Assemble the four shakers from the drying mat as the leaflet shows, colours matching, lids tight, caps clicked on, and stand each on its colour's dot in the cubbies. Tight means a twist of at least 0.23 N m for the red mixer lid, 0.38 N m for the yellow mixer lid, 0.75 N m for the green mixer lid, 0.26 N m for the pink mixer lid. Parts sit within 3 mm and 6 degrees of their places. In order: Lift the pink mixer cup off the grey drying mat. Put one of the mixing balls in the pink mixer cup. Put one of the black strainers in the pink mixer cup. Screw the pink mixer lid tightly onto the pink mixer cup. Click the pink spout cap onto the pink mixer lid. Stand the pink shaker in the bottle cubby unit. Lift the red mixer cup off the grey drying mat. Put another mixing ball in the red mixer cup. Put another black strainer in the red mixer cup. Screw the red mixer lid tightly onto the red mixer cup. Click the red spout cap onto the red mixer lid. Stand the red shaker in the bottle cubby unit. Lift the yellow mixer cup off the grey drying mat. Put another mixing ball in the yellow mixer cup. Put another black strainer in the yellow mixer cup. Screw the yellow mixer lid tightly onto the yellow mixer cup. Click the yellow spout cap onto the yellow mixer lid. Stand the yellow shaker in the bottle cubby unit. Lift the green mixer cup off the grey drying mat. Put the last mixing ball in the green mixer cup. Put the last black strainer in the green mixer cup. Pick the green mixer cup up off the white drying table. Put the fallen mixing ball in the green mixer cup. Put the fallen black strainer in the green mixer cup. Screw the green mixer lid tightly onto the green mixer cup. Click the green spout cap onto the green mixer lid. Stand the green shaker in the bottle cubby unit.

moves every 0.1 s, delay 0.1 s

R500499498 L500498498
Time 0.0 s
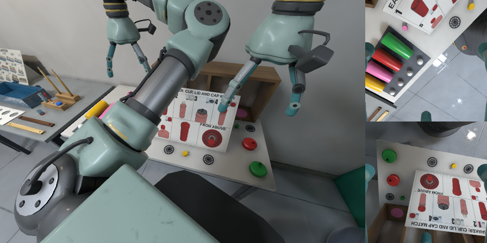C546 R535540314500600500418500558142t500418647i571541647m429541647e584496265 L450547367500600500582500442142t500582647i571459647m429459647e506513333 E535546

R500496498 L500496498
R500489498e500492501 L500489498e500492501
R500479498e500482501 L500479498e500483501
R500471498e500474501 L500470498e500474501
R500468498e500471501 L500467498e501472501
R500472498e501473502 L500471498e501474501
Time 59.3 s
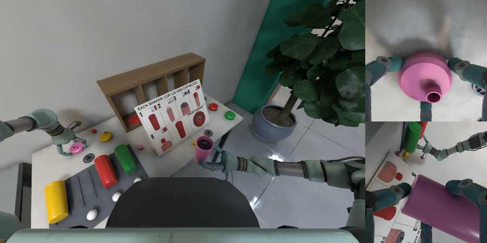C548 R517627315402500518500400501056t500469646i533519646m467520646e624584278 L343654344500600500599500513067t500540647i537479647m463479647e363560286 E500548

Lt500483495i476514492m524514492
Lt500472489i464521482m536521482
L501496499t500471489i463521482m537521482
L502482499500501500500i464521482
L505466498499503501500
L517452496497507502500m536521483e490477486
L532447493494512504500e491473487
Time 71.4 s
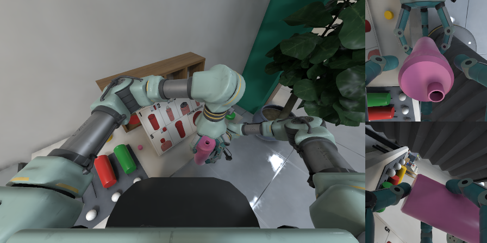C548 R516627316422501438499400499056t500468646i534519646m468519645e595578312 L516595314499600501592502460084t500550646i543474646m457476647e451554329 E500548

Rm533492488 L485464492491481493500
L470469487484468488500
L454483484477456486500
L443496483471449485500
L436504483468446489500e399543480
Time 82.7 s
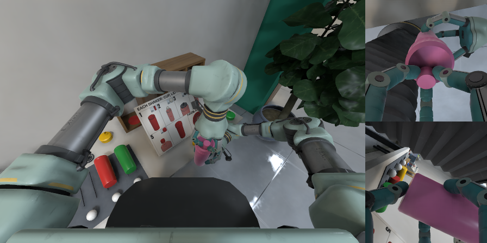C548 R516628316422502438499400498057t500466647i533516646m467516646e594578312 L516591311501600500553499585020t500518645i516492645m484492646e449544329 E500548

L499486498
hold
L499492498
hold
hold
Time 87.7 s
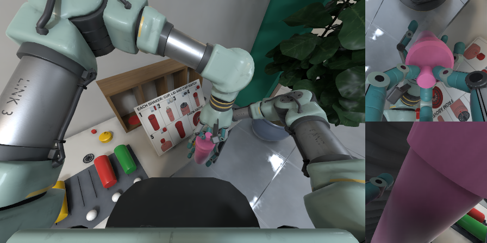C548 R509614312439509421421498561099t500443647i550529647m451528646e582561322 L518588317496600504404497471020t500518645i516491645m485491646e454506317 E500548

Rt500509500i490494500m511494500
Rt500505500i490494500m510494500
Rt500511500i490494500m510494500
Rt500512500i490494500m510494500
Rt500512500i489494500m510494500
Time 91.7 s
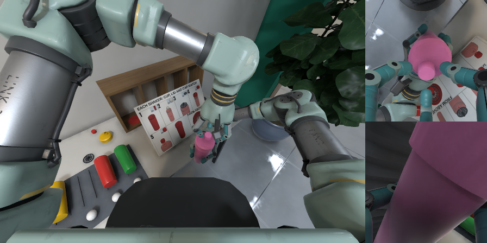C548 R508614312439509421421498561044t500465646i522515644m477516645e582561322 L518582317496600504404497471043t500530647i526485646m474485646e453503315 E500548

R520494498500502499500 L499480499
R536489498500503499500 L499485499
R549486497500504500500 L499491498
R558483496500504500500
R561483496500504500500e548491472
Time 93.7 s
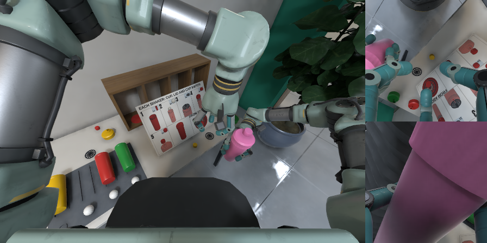C548 R541606311433509426426498567044t500465646i522515644m477516645e608555306 L518575318496600504404497471043t500530647i526485646m474485646e453499314 E500548

B522447562
B525442568
B526439572
B526437574
B527437574
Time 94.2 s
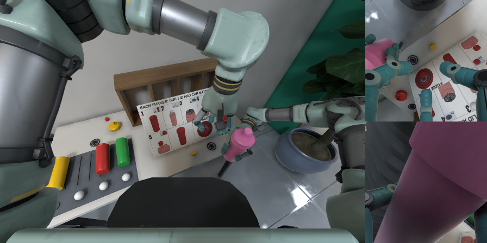C548 R540606311433509426426498567044t500465646i522515644m477516645e606555304 L518575318496600504404497471043t500530647i526485646m474485646e451499314 E500548

B527438573
B525440570
B523444565
B521450559
B518457551
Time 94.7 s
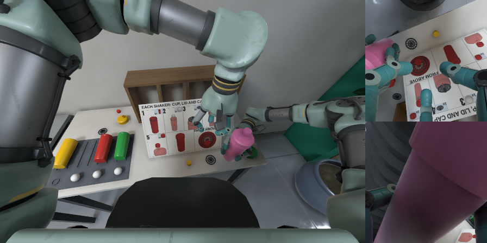C548 R539607311433509426426498567044t500465646i522515644m477516645e606555308 L517575317496600504404497471043t500530647i526485646m474485646e451499313 E500548

B514464542
B510472532
B507481522
B503491511
hold
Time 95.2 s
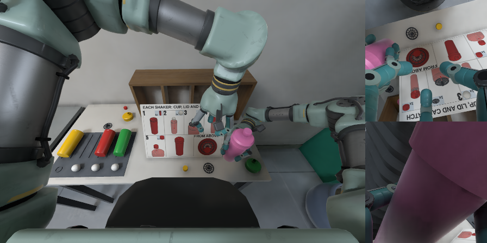C548 R539606310433509426426498567044t500465646i522515644m477516645e606555306 L517575317496600504404497471043t500530647i526485646m474485646e450499312 E500548

hold
hold
hold
hold
hold
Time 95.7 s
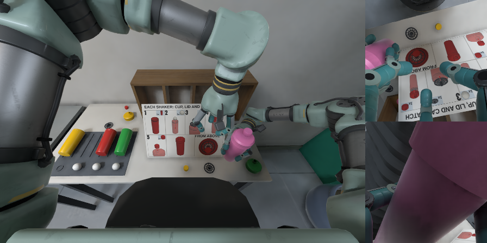C548 R540606311433509426426498567044t500465646i522515644m477516645e608555308 L518575317496600504404497471043t500530647i526485646m474485646e452499313 E500548

hold
hold
hold
hold
hold
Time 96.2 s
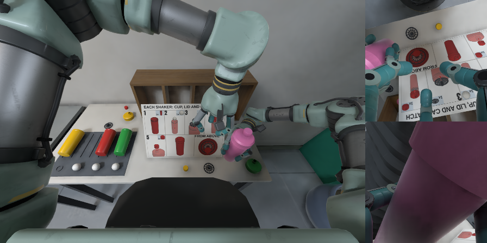C548 R540606310433509426426498567044t500465646i522515644m477516645e607555307 L518575317496600504404497471043t500530647i526485646m474485646e452499313 E500548

hold
R506497508499506501500
R513495519498512501500
R522493532496520502500e515513486
R528492540496524503500e517517483
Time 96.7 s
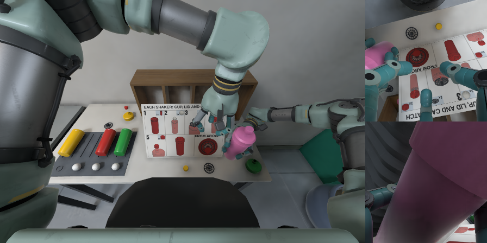C548 R543606316426507433433499574044t500465646i522515644m477516645e610556305 L518575317496600504404497471043t500530647i526485646m474485646e452499313 E500548

R532492545495527504500e516517482
R534492547495528505500
R534491547495529505500
R534491547496529506500
R533491547497529506500
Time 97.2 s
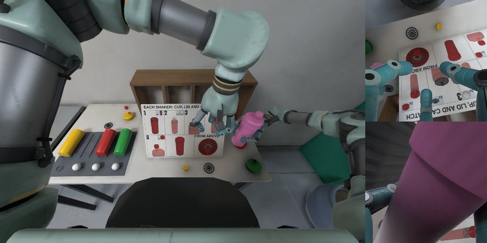C548 R555603333408499461461501592044t500465646i522515644m477516645e614561300 L518575317496600504404497471043t500530647i526485646m474485646e452499313 E500548

R531493547498529506500
R523496547499529506500
R514500547499529506500
R503504547500529506500
R495508547500529506500
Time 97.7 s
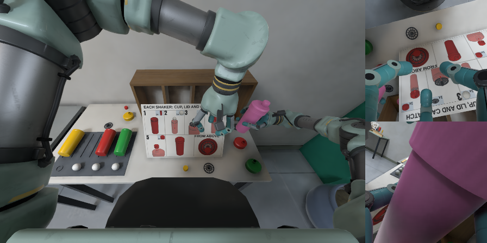C548 R565602356401489503503502600044t500465646i522515644m477516645e617567296 L518575317496600504404497471043t500530647i526485646m474485646e452499313 E500548

R490511547501529506500
R488513546502530506500
R488513546502530505500e490516507
R488513546502530505500
R489513544502530504500
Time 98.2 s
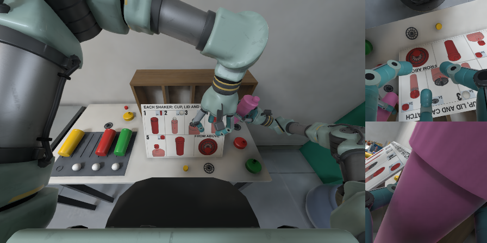C548 R562607376411481541541501591044t500465646i522515644m477516645e614573297 L518575317496600504404497471043t500530647i526485646m474485646e452499313 E500548

R490514541502530503500
R495515534501530501500
R498516526499530499500
R503516516497529497500
R505517507495527495500
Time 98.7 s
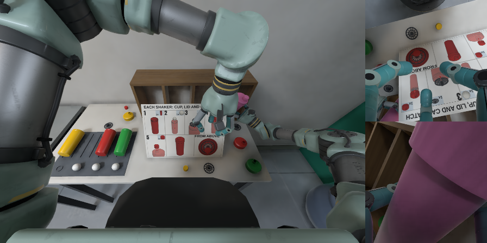C548 R562613391434478572574502567044t500465646i522515644m477516645e613578296 L518575317496600504404497471043t500530647i526485646m474485646e452499313 E500548

R506517503493523495500
R506517501493520495500
R505519503492518496500e500506497
R505521504492517496500
R505524507492516496500
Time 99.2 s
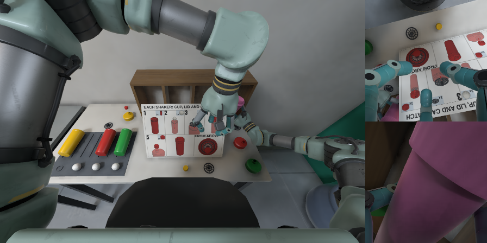C548 R565620393455488589589502545044t500465646i522515644m477516645e615580292 L518575317496600504404497471043t500530647i526485646m474485646e452499313 E500548

R506524510492516496500
R508521515492516497500
R510516520493516498500
R511511524494515498500
R510506528496513499500
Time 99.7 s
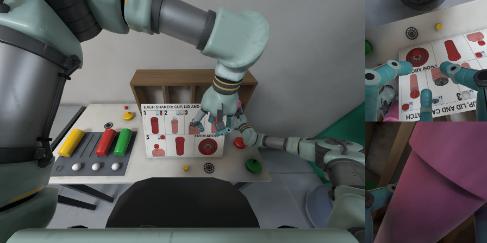C548 R570630400477500597597502523044t500465646i522515644m477516645e611585295 L518575317496600504404497471043t500530647i526485646m474485646e452499313 E500548

R509503530497511499500
R507502532497509499500
R505504532497508499500
R503506531497507499500
R500508526497507500500
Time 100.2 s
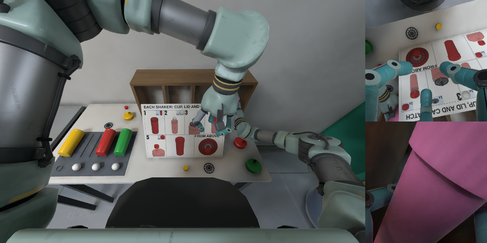C548 R573633413489505599599501511044t500465646i522515644m477516645e602587302 L518575317496600504404497471043t500530647i526485646m474485646e452499313 E500548

R498508521497506500500
R498506513
hold
hold
hold
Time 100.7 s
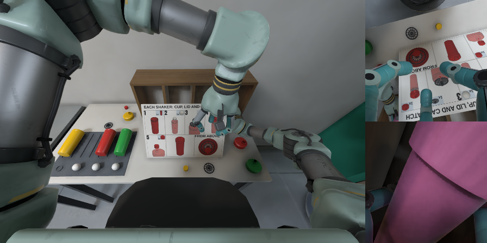C548 R574636418495507600600502505044t500465646i522515644m477516645e595589305 L518575317496600504404497471043t500530647i526485646m474485646e452499313 E500548

hold
R500499503
R502500507499500500500
R503501509
R502501507
R500502503
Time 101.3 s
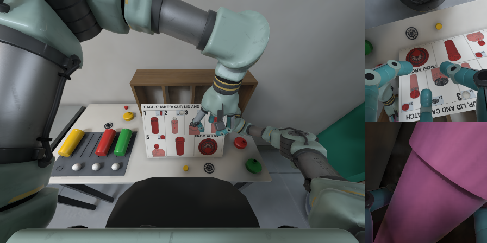C548 R575637421495508600600502505044t500465646i522515644m477516645e593590307 L518575317496600504404497471043t500530647i526485646m474485646e452499313 E500548

R500502500
hold
R499500498
hold
hold
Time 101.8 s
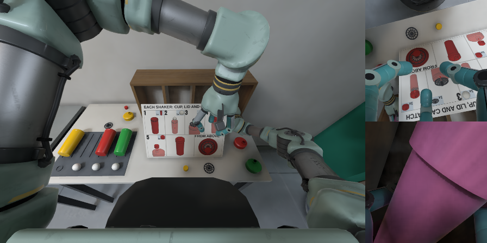C548 R575638422495508600600502505044t500465646i522515644m477516645e591591308 L518575317496600504404497471043t500530647i526485646m474485646e452499313 E500548

hold
Rt500505499i500498500m500497500
Rt500494500i511504502m489503502
Rt500482501i523511503m477510503
Rt500479501i526513502m474512502
Rt500484500m482510500
Rt500493499
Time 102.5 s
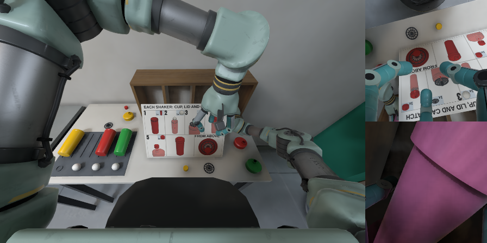C548 R575638422495508600600502505093t500444647i547527647m453527647e591591307 L518575317496600504404497471043t500530647i526485646m474485646e452499313 E500548

Rm497502499
hold
R500496495
R503495489498499500500
R505494481496499500500
R506492474494498499500
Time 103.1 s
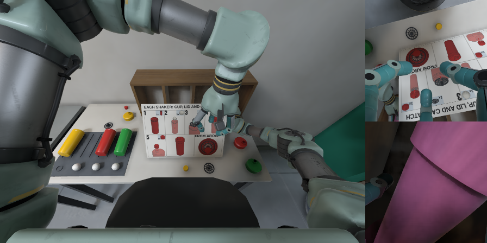C548 R575638421494508599600502505099t500442646i550529647m450529647e593591307 L518575317496600504404497471043t500530647i526485646m474485646e452499313 E500548

R504491468494498499500e533480486
R502490465495499499500
R501489465497503500500
R502489467498508500500
R502487469499513500500
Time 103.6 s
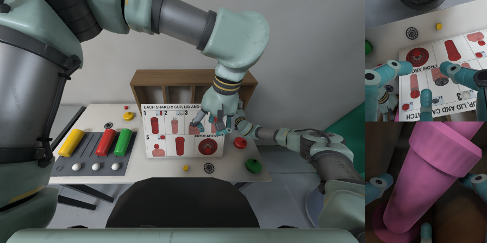C548 R577636410493515599600502506099t500442646i550529647m450529647e605584301 L518575317496600504404497471043t500530647i526485646m474485646e452499313 E500548

R503486470500517500500
R503484470501518500500
R503482470502518500500
R503478472503517499500
R502476474503515499500
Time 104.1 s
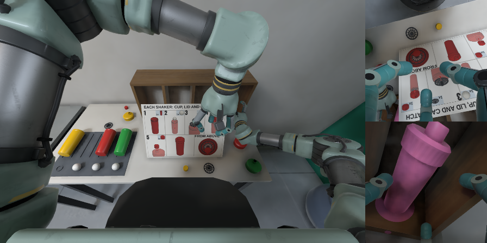C548 R579631398514516598599502486099t500442646i550529647m450529647e611584296 L518575317496600504404497471043t500530647i526485646m474485646e452499313 E500548

R501468476503513498500
R501460478504511498500
R500449478505510498500
R500442478506510498500
R500438476506510498500e506491498
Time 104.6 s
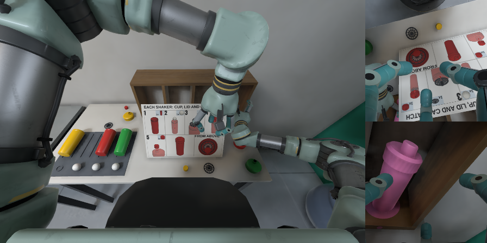C548 R580616388532510594595501468099t500442646i550529647m450529647e614584292 L518575317496600504404497471043t500530647i526485646m474485646e452499313 E500548

R499436476506510498500e505491500
R499435476506508497500
R499435478507507497500
R500435479507505497500
R500435479507504497500
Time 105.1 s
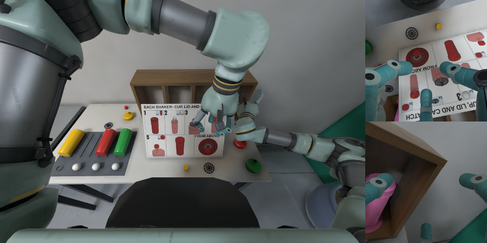C548 R581593379542503591591501458099t500442646i550529647m450529647e616581291 L518575317496600504404497471043t500530647i526485646m474485646e452499313 E500548

R500434479506503497500
R500434479506502497500
R500438481506502497500
R499445483505502497500
R499458487504502498500
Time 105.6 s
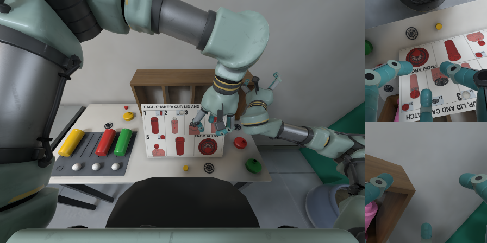C548 R581568372546494589589502454099t500442646i550529647m450529647e618575291 L518575317496600504404497471043t500530647i526485646m474485646e452499313 E500548

R499474491
hold
R498495497501500499500
hold
hold
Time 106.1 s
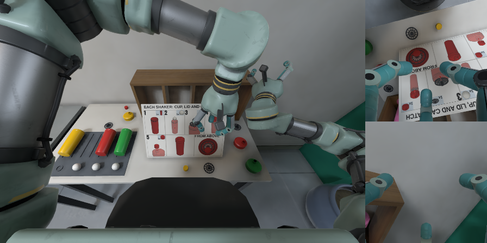C548 R582558369547490588588502453099t500442646i550529647m450529647e618573292 L518575317496600504404497471043t500530647i526485646m474485646e452499313 E500548

R499499499
hold
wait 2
B501507506
B503518515
B506533527
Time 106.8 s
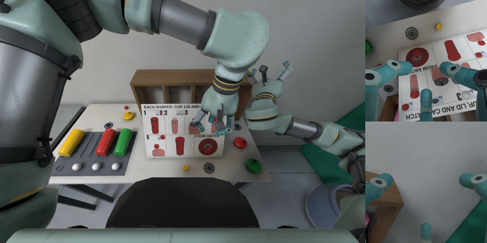C548 R582558369547490588588502453099t500442646i550529647m450529647e618573292 L518575317496600504404497471043t500530647i526485646m474485646e451499313 E500548

B508545537
B509556547
B510563553
B511568556
B511568557
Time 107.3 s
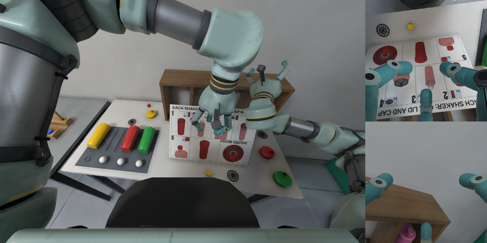C548 R580558369547490588588501453099t500442646i550529647m450529647e613573295 L517575317496600503404497470043t500530647i526485646m474485646e446499312 E500548

B510566555
B509560551
B508552544
B507541535
B505529524
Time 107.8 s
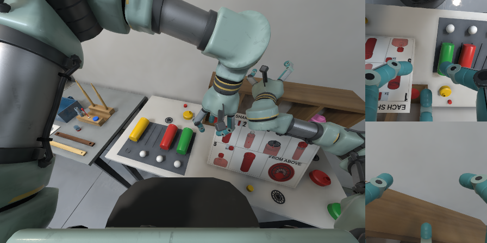C548 R582557368547489588588501453099t500442646i550529647m450529647e618573293 L519575317496600504404497471043t500530647i526485646m474485646e451499312 E500548

B503515512
hold
hold
hold
hold
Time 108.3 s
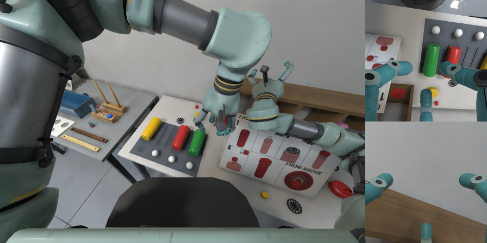C548 R582558368547490588588502453099t500442646i550529647m450529647e618573292 L518575317496600504404497471043t500530647i526485646m474485646e452499313 E500548

hold
hold
hold
hold
hold
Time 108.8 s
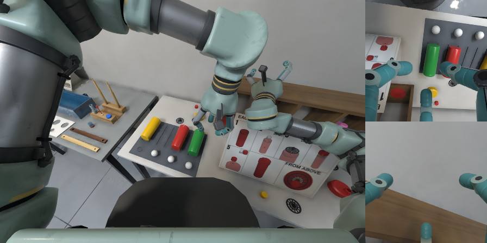C548 R582558369547489588588501453099t500442646i550529647m450529647e619573292 L518575317496600504404497471043t500530647i526485646m474485646e452499313 E500548

L494514506500493497500t500507500i506496500m494496500
R498498499 L486529514500485494500t500516500i513492500m487492500
L477545522500477491500t500520500i517490500m483490500
L473552526499473491500
L472555527499472492500
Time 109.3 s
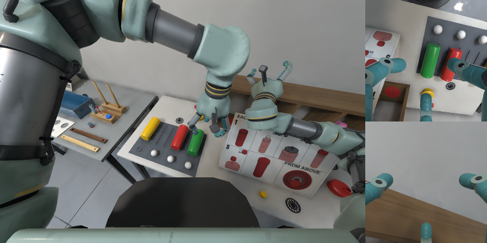C548 R581558369547490588588501453099t500442646i550529647m450529647e618573292 L514584322501600503410502456076t500547647i539477647m461477646e445505318 E500548

L472556527499472493500m497498500
L471555527499473495500
L469554528499473497500
L467553529499474499500
L466552529499474501500
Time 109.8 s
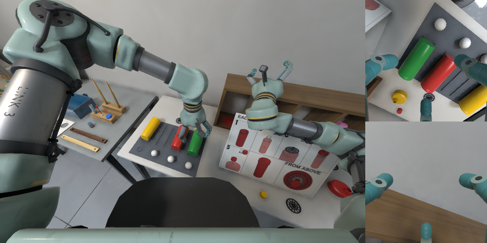C548 R582558369547490588588502453099t500442646i550529647m450529647e619573292 L504606333508600503433507426085t500551647i544475647m456474646e435519324 E500548

L467553527499475503500
L470552524500476504500
L477548517500481504500
L485541510500486503500
L492527504
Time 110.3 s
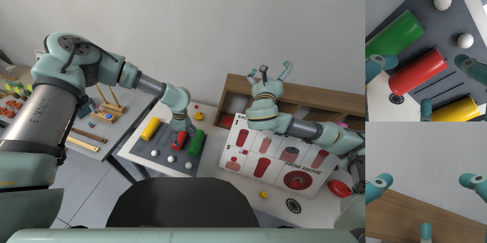C548 R582558369547490588588501453099t500442646i550529647m450529647e619573292 L492627343503600503460504408085t500551647i544474647m456474646e433531327 E500548

L496514501
L498504499501499500500
hold
L499499498
hold
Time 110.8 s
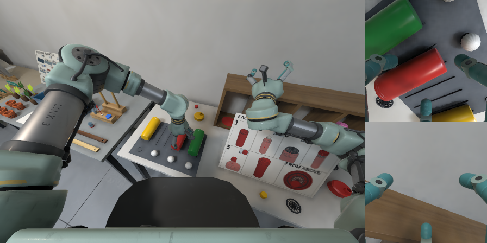C548 R582558369547489588588501453099t500442646i550529647m450529647e619573292 L491633344501600504464504407085t500551647i544474647m456474646e434533328 E500548

L496505502500499500500
L491515507499499500500
L488527510
L488535510
L491536506e494539503
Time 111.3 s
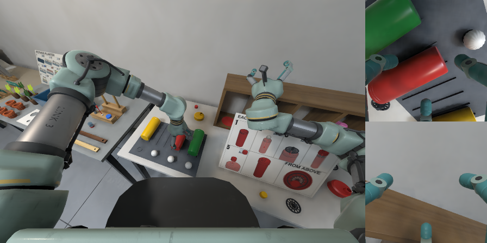C548 R582558369547490588588501453099t500442646i550529647m450529647e619573292 L488639347501600503465503406085t500551647i544474647m456474646e433539329 E500548

Re499500501 L495532503e496539502
L498525500e497533502
L499517499
L499510499
hold
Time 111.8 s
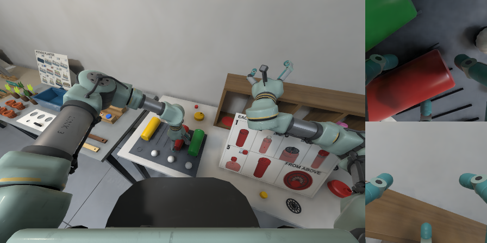C548 R582558369547490588588501453099t500442646i550529647m450529647e619573292 L487650348501600503465503406085t500551647i544474647m456474646e431550329 E500548

L499501499
hold
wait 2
Rt500506500i497498500m504498500 Lt500496500i496502500m504502500
Rt500514500i490494500m510494500 Lt500488500i490506500m511506500
Rt500512500m510494500 Lt500488500i490506500
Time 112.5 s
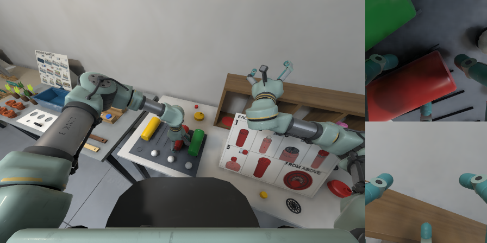C548 R582558369547490588588501453095t500446646i548528647m452528647e619573292 L487650348501600503465503406081t500549647i542475647m458475646e431551329 E500548

Rt500509500i490494500m510494500 Lt500488500i490506500m510506500
Rt500511500i490494500m510494500 Lt500488500i493504500m510506500
Rt500511500i490494500m510494500 Lt500497499i495503499m505503499
Rt500503499i496498499m504498499 Lt500488496i483509495m516509495
Rt500506499i491495498m509495498 Lt500480492i472516488m526515489
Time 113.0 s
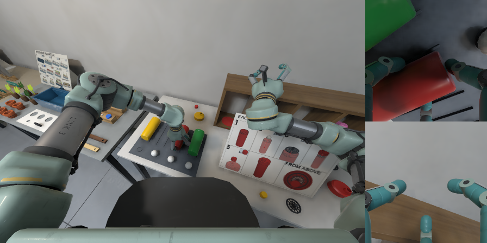C548 R582558369547489588588501453058t500464647i533519647m468519647e619573292 L487650348501600503465503406062t500538647i535480647m466480647e431551329 E500548

Rt500501500i498499500m501499500 Lt500477491i469517486m529516487
Rt500505499i495497499m504497499 Lt500478492i470516487
R496499499499500501500t500499501i501500501m499501501 L499496498t500479493m529515488
R487505503496499509500t500502500i496498500m503498500 L500480498500501499500
R475512508491497518500t500499501i501501501m499501501 L501464498499505496500
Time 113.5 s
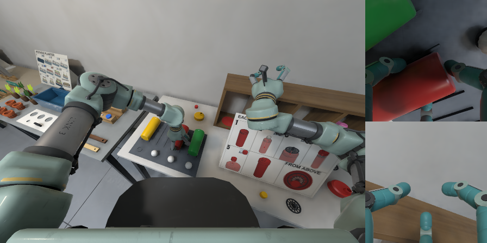C548 R582558369547490588588502453050t500467646i529516646m471517646e618573292 L487650348501600503465503406059t500535646i534481646m467481646e431550329 E500548

R461518513487496527500 L503455497497515488500
R451522514484494532500 L503459496496525479500
R443526510482494533500t500499500 L499470494495531473500
R439529505481493533500 L494480494495532469500
R438533497481493531500e450528523 L489488494497530467500t500480493m530514488
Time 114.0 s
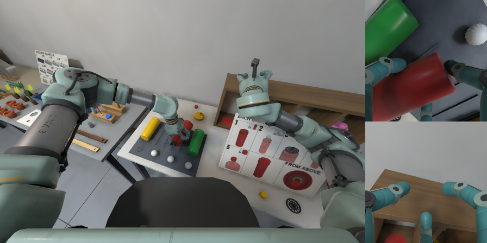C548 R566567374539523589586526456051t500466647i529517647m471517646e601584304 L489636346522597495444509418059t500535646i534481646m467481646e414550326 E500548

R439536491481492529500e455526516 L487493495499527466500
R441538484482492526500e466516512 L486495496501523465500
R443539479481492523500e481500511 L486496498504519465500
R445539474481493521500e497484511 L485496500507514464500
R448540470479493519500e500480510 L484495500511509465500
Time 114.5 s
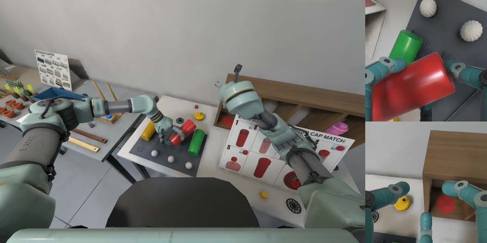C548 R542583370515555582577546455052t500466647i529517647m471517647e590589310 L486633345559578480430538440059t500535646i534481646m467481646e395570314 E500548

R452541465478494516500 L484494500515504466500
R454542462477494514500 L484492499518499467500i469515487m530514487
R457542459476495511500 L486490497521495469500
R459543457475495509500 L487488494523492471500
R462543454474497506500 L490485492526489474500
